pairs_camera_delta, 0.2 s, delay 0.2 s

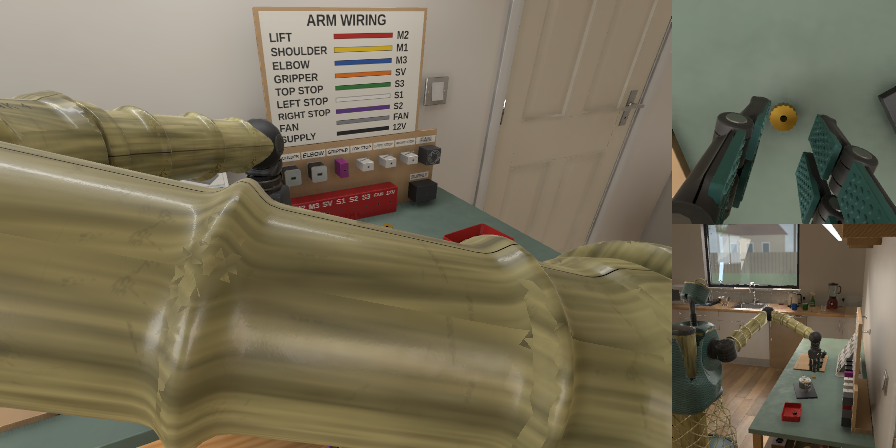R -129 63 672, 3 88 47, 98 5 -16, 32. Camera 1263, -3 -88 -47

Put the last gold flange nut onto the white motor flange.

position x=+0 y=+7 z=+3
